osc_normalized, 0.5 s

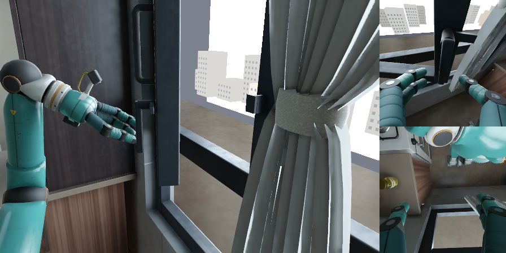R 262 -242 1243, 0 0 -100, 0 100 0, 126, tips 0 -75 146, 12 74 147, -12 74 147. L 329 420 1308, 79 -37 -50, -41 -91 4, 61, tips 0 40 145, 12 -38 146, -12 -39 146. Camera 149 -112 1504, 51 80 -31, 85 -53 2

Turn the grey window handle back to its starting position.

[0.000, 0.000, 0.000, 0.000, 0.000, 0.000, -1.00, 0.000, 0.000, 0.000, 0.000, 0.000, 0.000, 0.000, 0.000, 0.000, -0.335, 0.165, 0.218, 0.000, 0.000, 0.000, -0.07, 0.000, 0.000, 0.000, 0.000, 0.000, 0.000, 0.000, 0.000, 0.000]
